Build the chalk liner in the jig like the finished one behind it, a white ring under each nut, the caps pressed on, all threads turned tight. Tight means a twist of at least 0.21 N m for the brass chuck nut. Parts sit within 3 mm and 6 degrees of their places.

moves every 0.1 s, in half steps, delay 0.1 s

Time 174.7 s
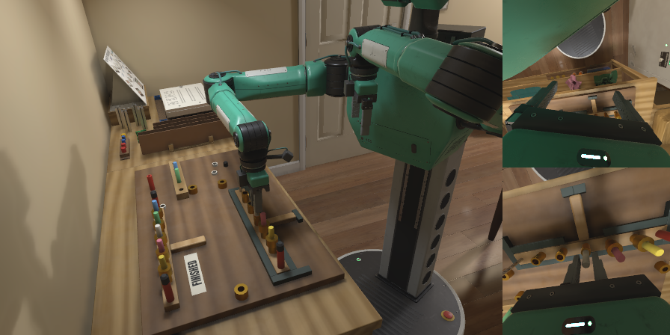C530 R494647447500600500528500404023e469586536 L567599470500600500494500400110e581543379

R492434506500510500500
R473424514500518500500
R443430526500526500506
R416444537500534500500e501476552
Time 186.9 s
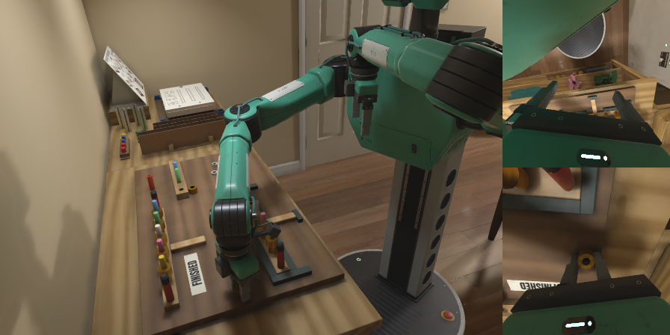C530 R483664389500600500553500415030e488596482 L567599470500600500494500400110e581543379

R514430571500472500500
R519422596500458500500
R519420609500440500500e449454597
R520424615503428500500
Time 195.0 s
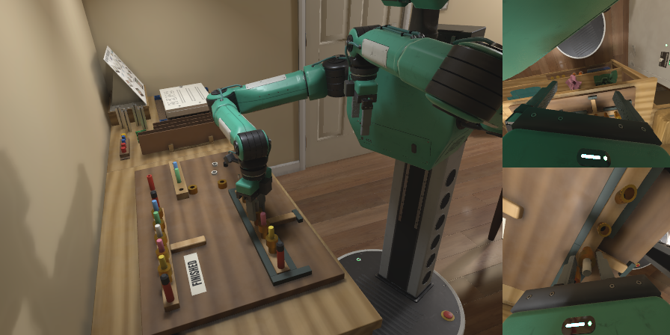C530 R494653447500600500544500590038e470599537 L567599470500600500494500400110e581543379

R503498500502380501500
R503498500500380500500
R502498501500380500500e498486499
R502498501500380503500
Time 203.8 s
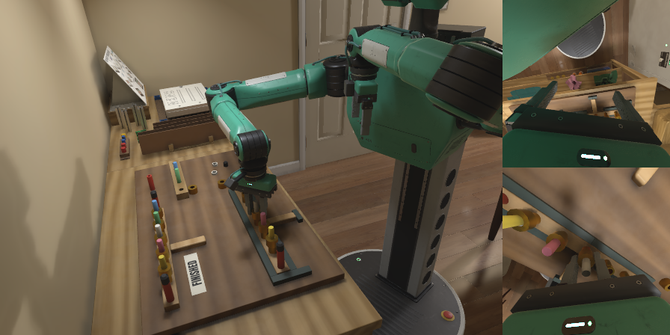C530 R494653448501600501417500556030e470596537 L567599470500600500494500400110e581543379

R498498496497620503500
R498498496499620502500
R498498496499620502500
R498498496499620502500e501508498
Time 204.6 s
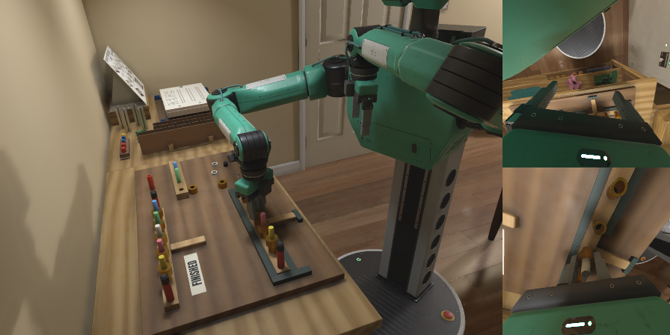C530 R494653447501600501571499571030e470600537 L567599470500600500494500400110e581543379

R498498499499528502500
hold
hold
R500498500499500502510
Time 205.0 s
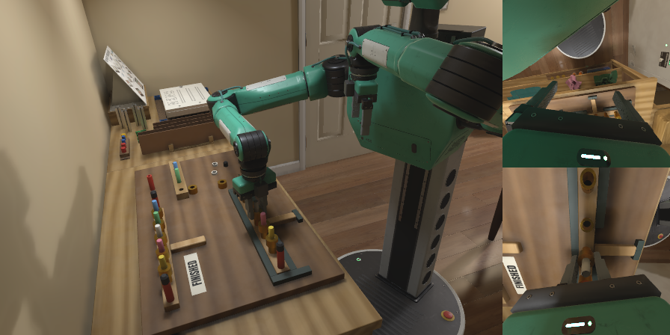C530 R494653447501600500587499549030e470602537 L567599470500600500494500400110e581543379

R500498500499500502508
hold
hold
R503498500499492502500
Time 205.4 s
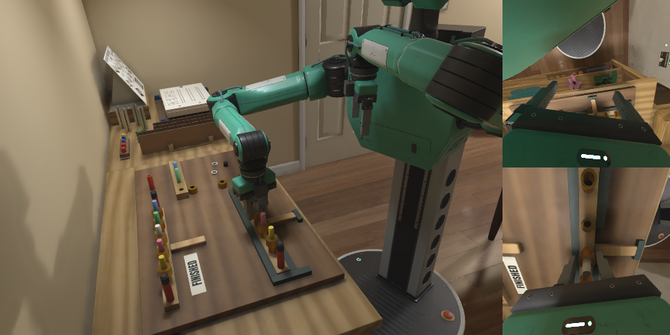C530 R494653447501600500588499548038e470602537 L567599470500600500494500400110e581543379

R503498500500450503500
R502498501502404501500e497482497
R503498500502384501500
R503498500500382500500
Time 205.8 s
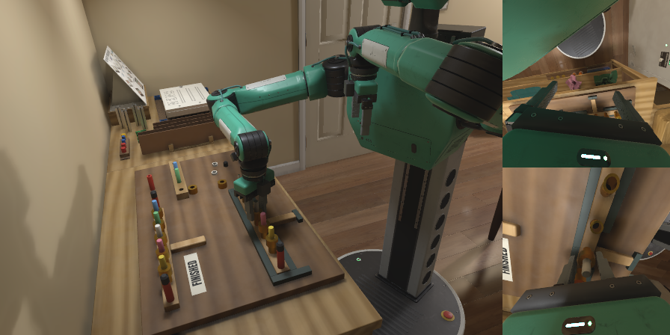C530 R493653447500600500564500577038e470600537 L567599470500600500494500400110e581543379

R503498500500380500500
R502498501502380501500
R503498500502380501500
R504498498502380501500
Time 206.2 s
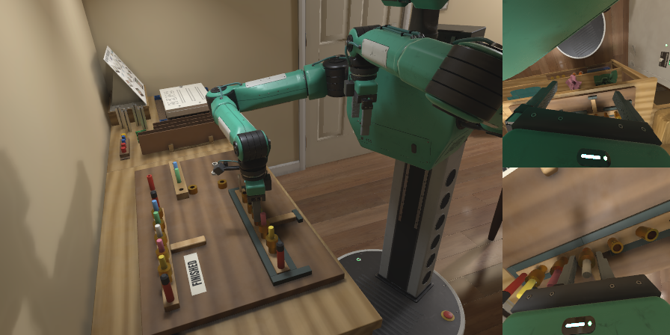C530 R493653447500600500480500598038e470598537 L567599470500600500494500400110e581543379

R503498500500380500500e498488499
R503496500500380500500
R502496501502380501500
R503498500502380501500
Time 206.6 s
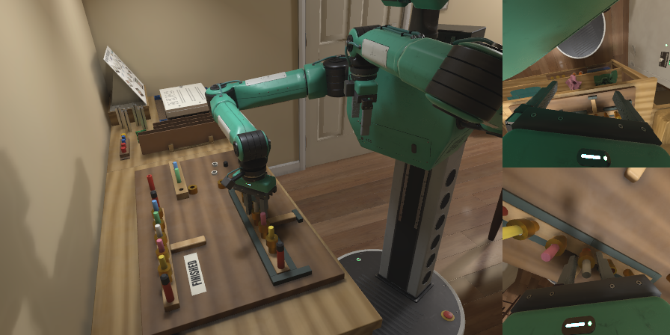C530 R493653447500600500411500546038e469595537 L567599470500600500494500400110e581543379

R503498500500382500500e498486499
R503498500500382500500
R503498500500380500500
R503498500502380501500
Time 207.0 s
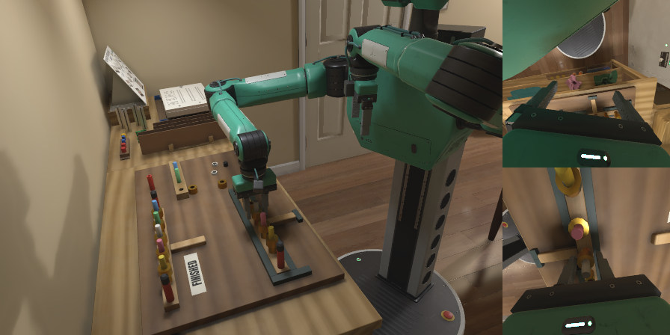C530 R493653447500600500409500459038e469593537 L567599470500600500494500400110e581543379

R502498501502380501500
R503498500502380501500
R503498500500380500500
R503498500500384500500e500490497
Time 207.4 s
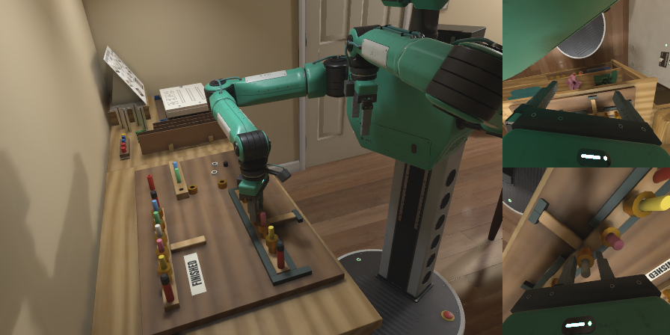C530 R493653447500600500475500403038e469592536 L567599470500600500494500400110e581543379

R502498501502402501500
R503498500502424501482
R503498500500458500500
R503498500500486500500
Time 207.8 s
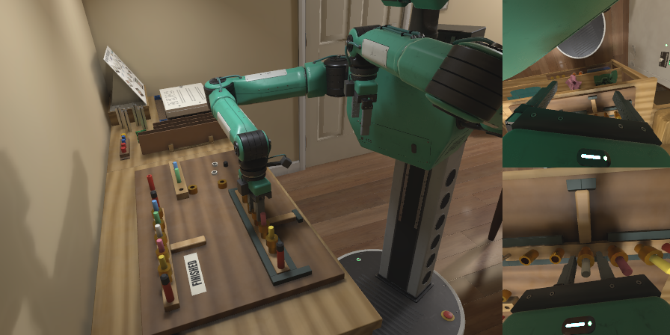C530 R493653447500600500547500412031e469590536 L567599470500600500494500400110e581543379

hold
R503498500500508500500
R503498500498550499500
R503498500498596499500
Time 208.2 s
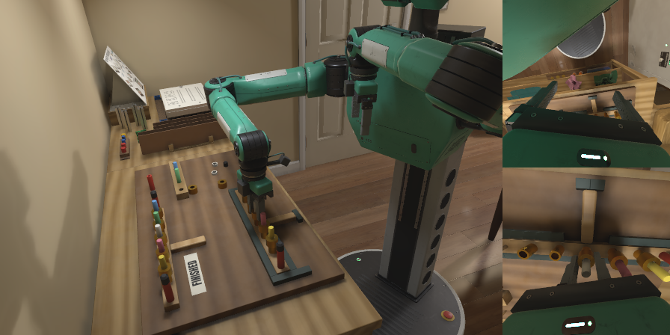C530 R493653447500600500551500414030e469590536 L567599470500600500494500400110e581543379

R504498498498616499500
R504498498497618500500e500504500
R503498497497620500500
R503498497497620500500
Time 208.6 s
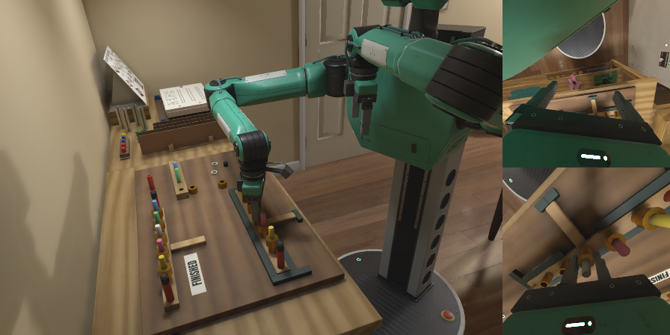C530 R493653447500600501474501403030e469592536 L567599470500600500494500400110e581543379

R503498497497620500500
R503498497497620500500
R503498497496620502500e500506503
R501498496496620502500
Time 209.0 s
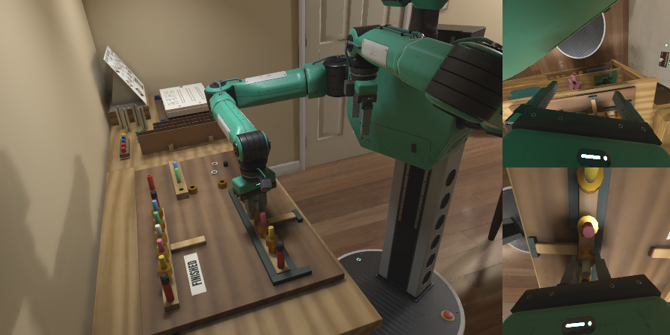C530 R494653448501600501408501460030e469594536 L567599470500600500494500400110e581543379

R501498496496620502500
R501498496497620503500
R501498496497620503500
R501498496499620502500e500504500
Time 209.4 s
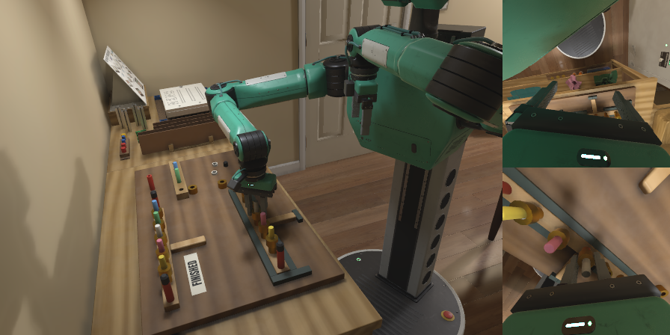C530 R494653448501600501412500547030e470596537 L567599470500600500494500400110e581543379

R500498497499620502500
R500498497499620502500
R500498497499620502500
R500498497499620502500
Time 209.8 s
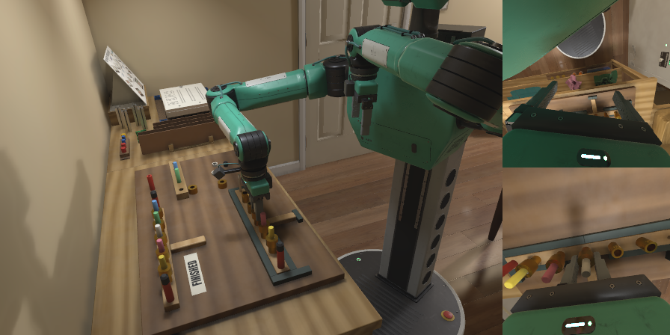C530 R494654447501600500481500598030e470597537 L567599470500600500494500400110e581543379

R500498497499614502500
R500498497499602502500
R498498499499564502500
hold
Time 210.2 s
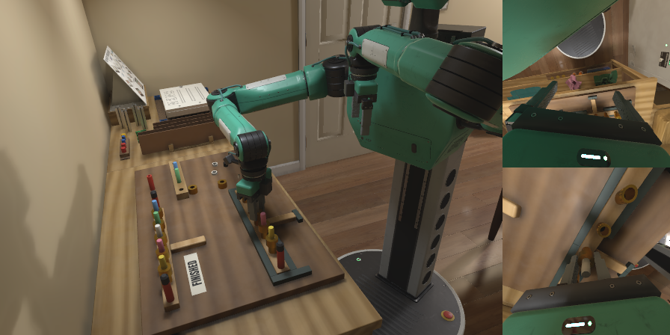C530 R494654447501600500559499581030e470600537 L567599470500600500494500400110e581543379

hold
R501498498499504502500
hold
hold
R500498497499502502510
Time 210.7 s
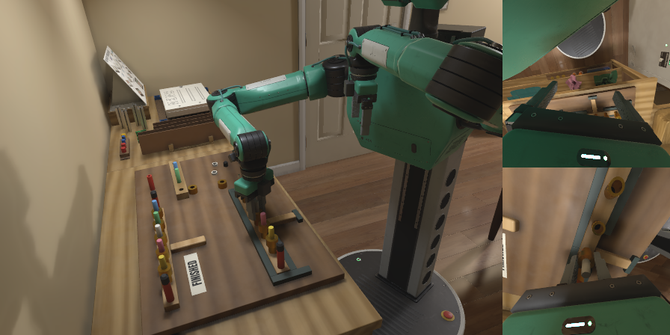C530 R494654447500600500567499574031e470601537 L567599470500600500494500400110e581543379

R500498497499502502508
hold
hold
R504494501e498492499
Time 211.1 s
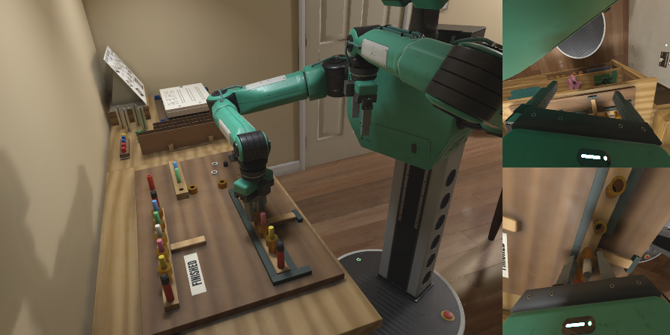C530 R493654447500600500568500574041e470601537 L567599470500600500494500400110e581543379

R503470503500488500500
R496444507500472500500
R475424524502448501500
R453418544502424501494
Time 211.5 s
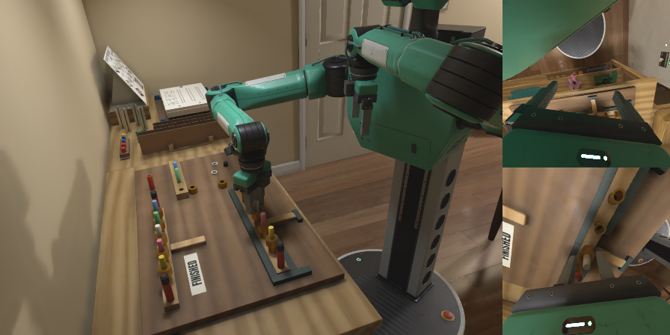C530 R492646448500600500556500583039e470597538 L567599470500600500494500400110e581543379

R434432562500408500500
R425452570500398500495
R419472573502394501500
R416482574502394501500
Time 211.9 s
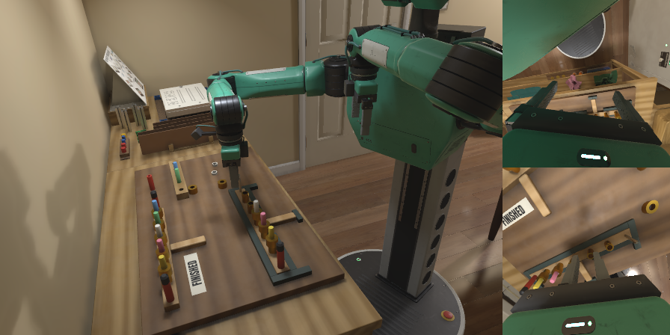C530 R477633462500600499489501599028e470590552 L567599470500600500494500400110e581543379

R416490574502394501500e513486573
R418494575502394501500
R418498575502396501500
R419504573502396501500
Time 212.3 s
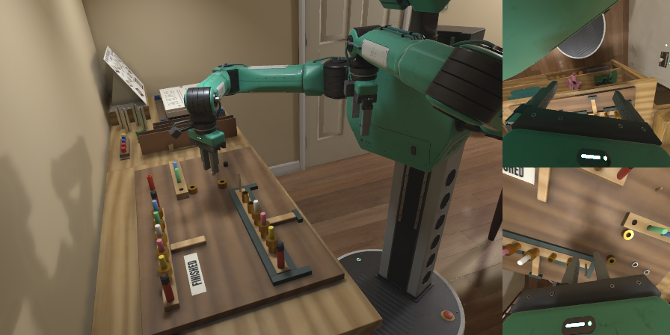C530 R459631479500600500422500562028e473587568 L567599470500600500494500400110e581544379

R420510572502398501500
R420514572502398501500
R420516569500398503500e515498535
R422522570499402502500e513500529
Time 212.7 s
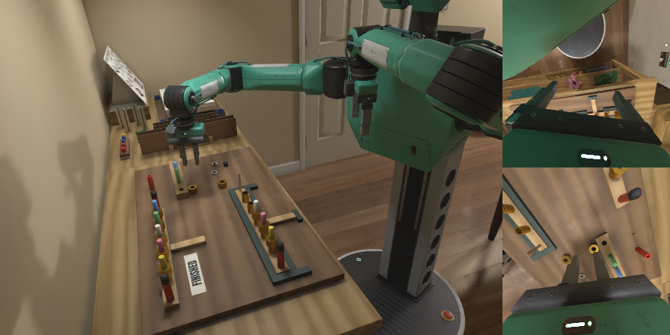C530 R441634495500600500400500491028e477588579 L567599470500600500494500400110e581544379

R426530568500410500500e509500520
R445534551502432501500
R467528527500456503500
R488516511500476503500
